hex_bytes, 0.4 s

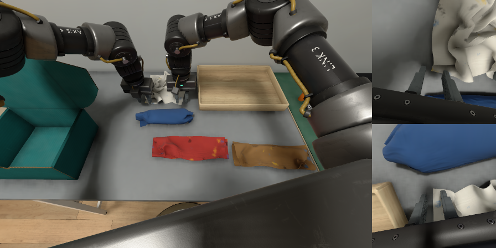R -19 501 479, 0 100 1, -100 0 -3, 28. L -179 492 472, 2 98 17, 99 0 -11, 34. Base. Head -14 55. Camera 515, 0 82 57, 100 0 0

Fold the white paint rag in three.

800800800800800800BEB8008B780980363C846AFE800800800800800
